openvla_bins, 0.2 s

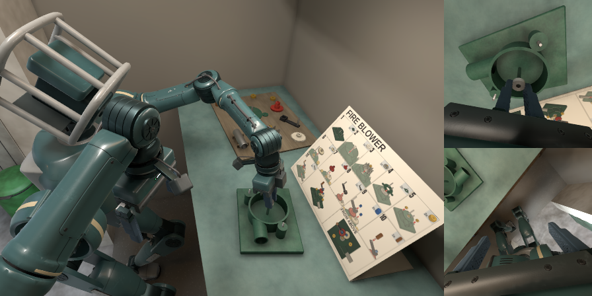R -128 118 512, -1 74 67, -39 61 -69, 110. L 144 154 785, 16 80 57, 52 -56 65, 22. Base. Camera 733, 1 -75 -67

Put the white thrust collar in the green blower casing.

128 128 128 128 128 128 255 128 130 130 128 128 128 1 128 128 128
